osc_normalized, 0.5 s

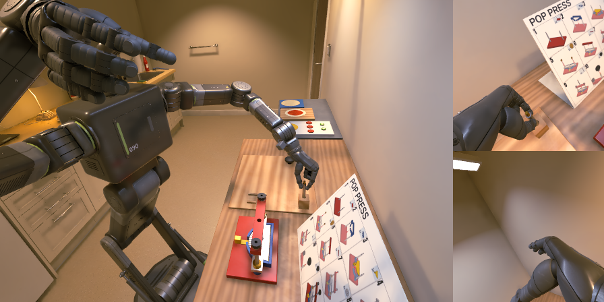R 492 -271 685, 85 35 -39, 45 -88 18, 96, tips 15 -12 123, 21 106 124, 4 106 125, -13 107 122, -28 104 102. L 552 290 110, 2 -27 -96, -100 -4 -1, 1, tips 15 -34 124, 16 -56 125, 7 -45 62, -10 -42 57, -22 -41 51. Base. Camera 693 -460 716, -47 73 -50, 87 49 -10

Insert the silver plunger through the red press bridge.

[0.000, 0.000, 0.000, 0.000, 0.000, 0.000, -1.00, 0.000, 0.000, 0.000, 0.000, 0.000, 0.000, 0.000, 0.000, 0.000, 0.000, 0.000, 0.000, 0.000, 0.000, 0.000, -0.002, 0.003, 0.312, 0.000, 0.000, 0.000, 1.00, 0.000, 0.000, 0.000, 0.000, 0.000, 0.000, 0.000, 0.000, 0.000, 0.000, 0.000, 0.000, 0.000, 0.000, 0.000, 0.000, 0.000, 0.000]
